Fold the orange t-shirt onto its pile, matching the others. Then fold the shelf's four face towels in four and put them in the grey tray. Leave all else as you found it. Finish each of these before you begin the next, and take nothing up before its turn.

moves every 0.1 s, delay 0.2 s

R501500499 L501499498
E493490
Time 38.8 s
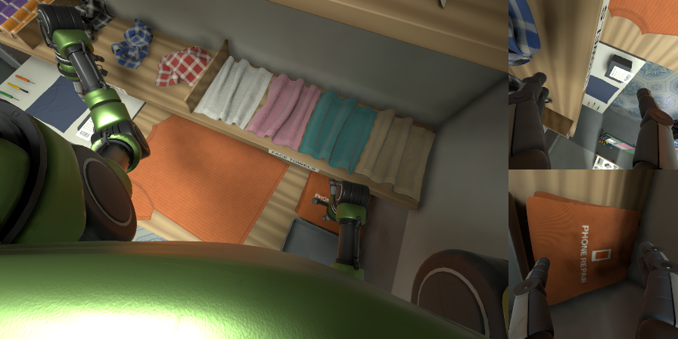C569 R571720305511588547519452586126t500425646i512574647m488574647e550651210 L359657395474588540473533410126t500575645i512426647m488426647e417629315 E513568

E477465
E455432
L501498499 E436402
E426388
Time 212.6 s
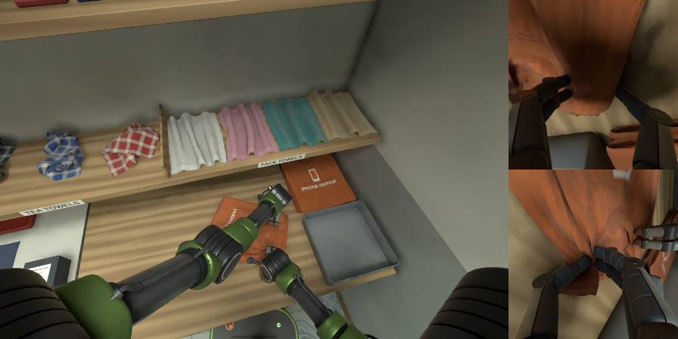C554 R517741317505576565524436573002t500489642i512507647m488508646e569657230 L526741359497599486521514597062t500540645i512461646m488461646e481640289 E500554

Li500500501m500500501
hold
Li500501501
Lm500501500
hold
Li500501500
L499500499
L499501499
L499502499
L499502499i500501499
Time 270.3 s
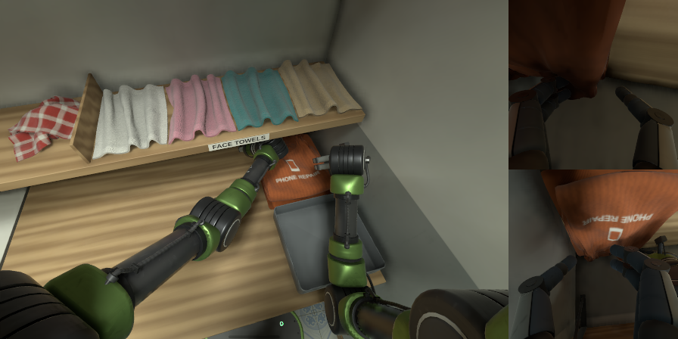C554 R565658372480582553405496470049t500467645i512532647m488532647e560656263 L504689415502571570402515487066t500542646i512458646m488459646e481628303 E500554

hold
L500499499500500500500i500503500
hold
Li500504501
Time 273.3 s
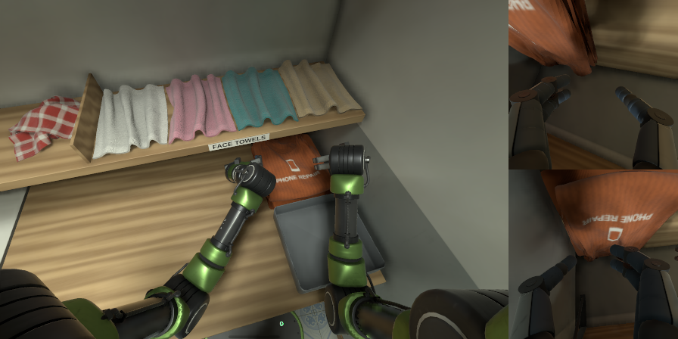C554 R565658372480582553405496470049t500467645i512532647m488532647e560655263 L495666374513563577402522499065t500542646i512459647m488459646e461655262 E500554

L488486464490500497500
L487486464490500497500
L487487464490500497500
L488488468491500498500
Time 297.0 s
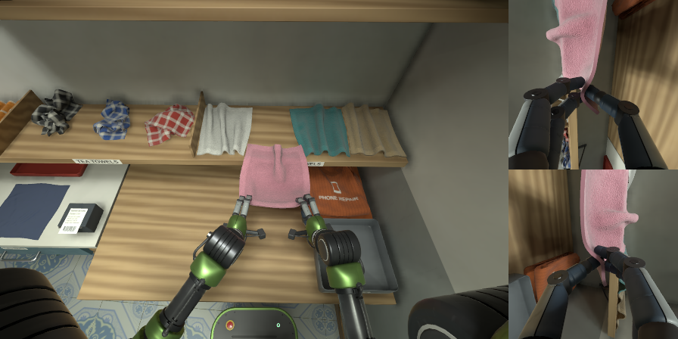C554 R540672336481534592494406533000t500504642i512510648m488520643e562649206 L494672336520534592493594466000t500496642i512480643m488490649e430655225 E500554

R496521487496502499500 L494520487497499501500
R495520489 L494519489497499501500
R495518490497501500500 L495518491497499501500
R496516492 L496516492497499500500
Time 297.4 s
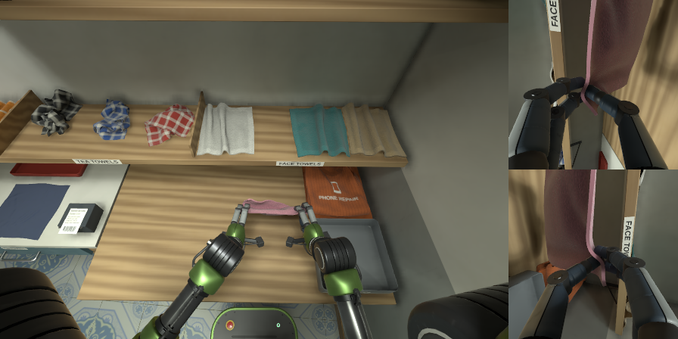C554 R539679332483538591493407537000t500504642i512510649m488520643e565648203 L492678332519538591492593463000t500496642i512480643m488490649e428653223 E500554

R497512494498501500500 L497513494498499500500
R498509497 L498508496
R498505498 L499505498
hold
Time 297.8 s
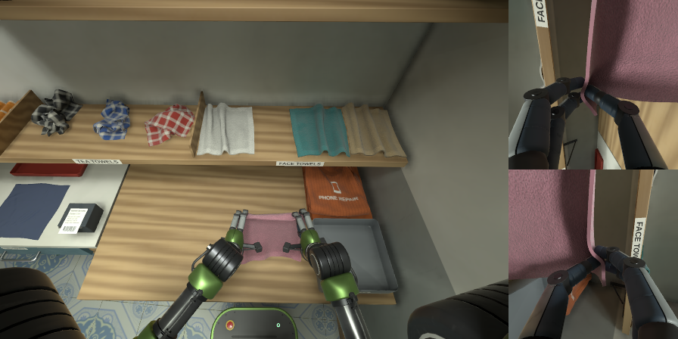C554 R537684330484540590493408539000t500504642i512510649m488520643e567648203 L491684330517540590493591460000t500496642i512480643m488490649e426653222 E500554

hold
hold
hold
hold
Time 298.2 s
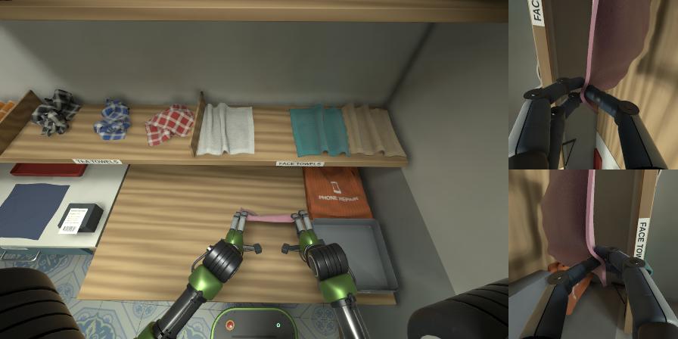C554 R537685329484540590493408540000t500504642i512510649m488520643e567648203 L491684330517541590493591460000t500496642i512480643m488490649e426653222 E500554

hold
R501500500
hold
hold
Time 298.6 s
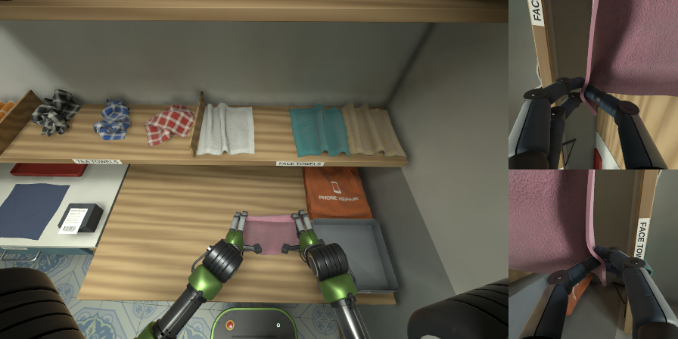C554 R537685329484540590493408540000t500504642i512510649m488520643e567648203 L491684330517541590493591460000t500496642i512480643m488490649e426653222 E500554

hold
hold
hold
hold
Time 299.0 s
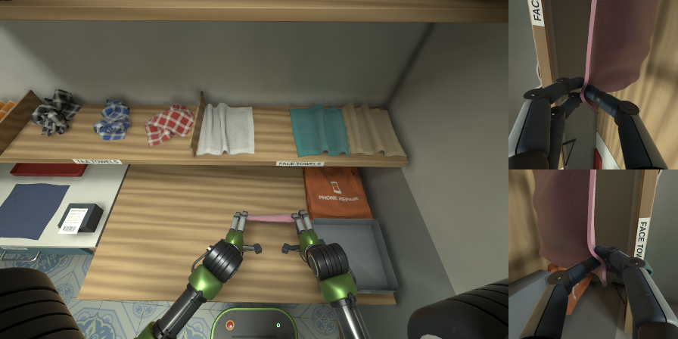C554 R537685330484540590493408540000t500504642i512510649m488520643e567648203 L491684330517541590493591460000t500496642i512480643m488490649e426653222 E500554

hold
hold
hold
hold
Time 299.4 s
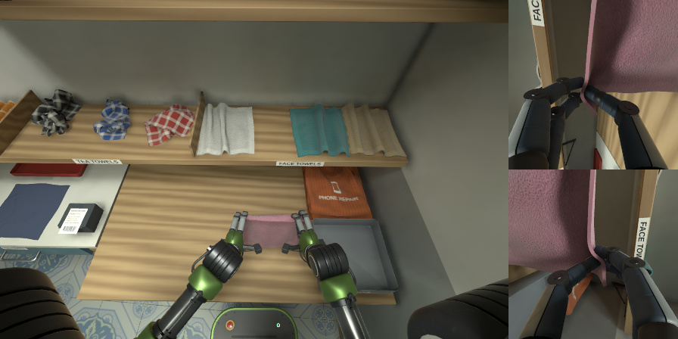C554 R537685330484540590493408540000t500504642i512510649m488520643e567648203 L491684330517541590493591460000t500496642i512480643m488490649e426653222 E500554

hold
hold
hold
hold
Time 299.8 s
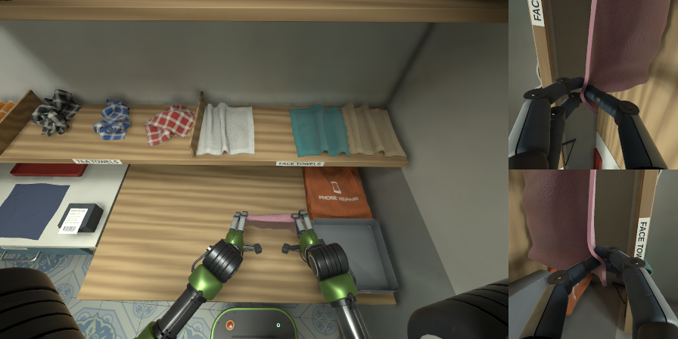C554 R537685330484540590493408540000t500504642i512510649m488520643e567648203 L491684330517541590493591460000t500496642i512480643m488490649e426653222 E500554

hold
hold
hold
hold
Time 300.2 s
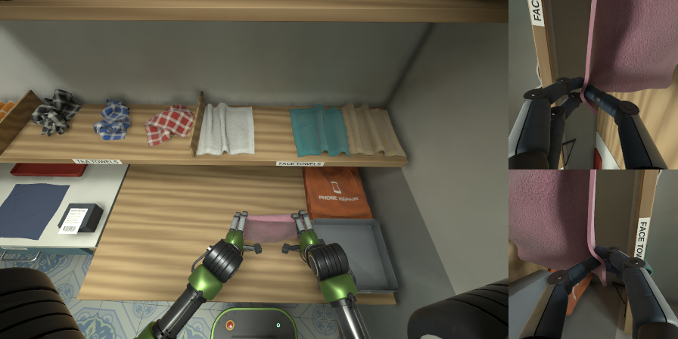C554 R537685330484540590493408540000t500504642i512510649m488520643e567648203 L491684330517541590493591460000t500496642i512480643m488490649e426653222 E500554

hold
hold
hold
hold
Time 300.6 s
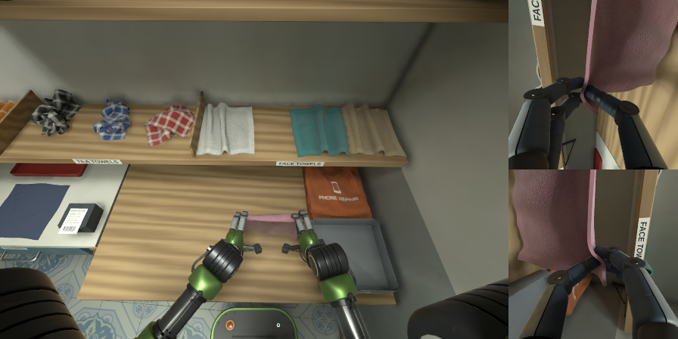C554 R537685330484540590493408540000t500504642i512510649m488520643e567648203 L491684330517541590493591460000t500496642i512480643m488490649e426653222 E500554

hold
hold
hold
hold
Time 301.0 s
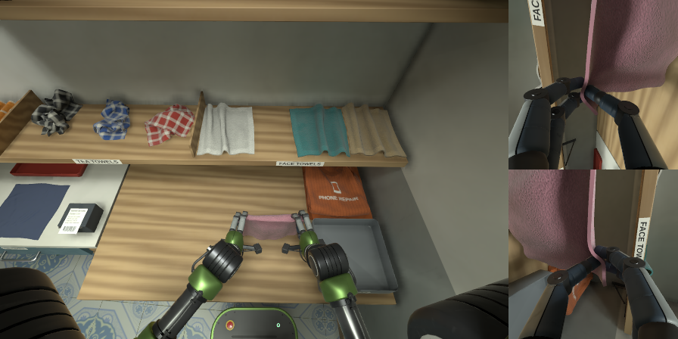C554 R537685330484540590493408540000t500504642i512510649m488520643e567648203 L491684330517541590493591460000t500496642i512480643m488490649e426653222 E500554

hold
hold
hold
hold
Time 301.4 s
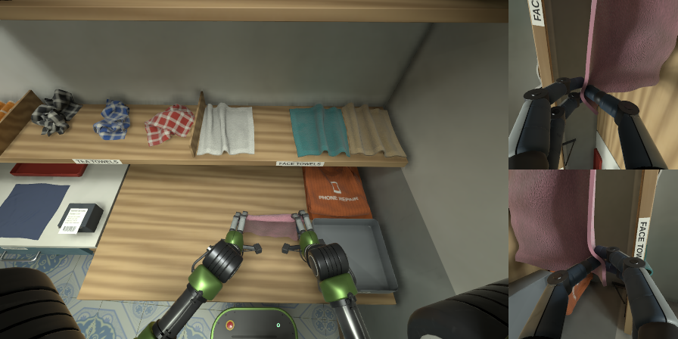C554 R537685330484540590493408540000t500504642i512510649m488520643e567648203 L491684330517541590493591460000t500496642i512480643m488490649e426653222 E500554

hold
hold
hold
hold
